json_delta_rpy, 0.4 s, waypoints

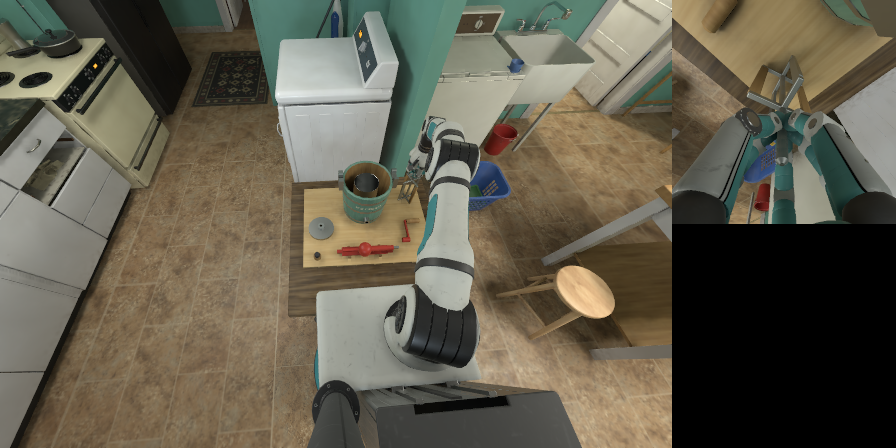R 742 -237 195, 1 1 -100, 99 -13 0, 4, tips 0 -9 146, 8 -2 147, 5 7 147, -6 9 147, -11 -4 146. Base. Camera 12 180 1039, 50 -4 -86, -8 -100 0

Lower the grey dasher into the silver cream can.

{"arm": {"position": {"x": -0.4, "y": -0.3, "z": 15.3}, "rotation": {"roll": -0.4, "pitch": 0.5, "yaw": 0.0}, "grip": 0.06, "thumb": {"thumb_x": 0.0, "thumb_y": 17.6, "thumb_z": -11.6}, "index": {"index_x": -22.0, "index_y": 4.5, "index_z": -16.4}, "middle": {"middle_x": -16.0, "middle_y": -20.0, "middle_z": -18.0}, "ring": {"ring_x": 14.8, "ring_y": -20.1, "ring_z": -17.6}, "little": {"little_x": 22.0, "little_y": 9.0, "little_z": -16.0}}, "base": {"forward": 0.6, "left": -0.3, "turn_left": 0.0}}
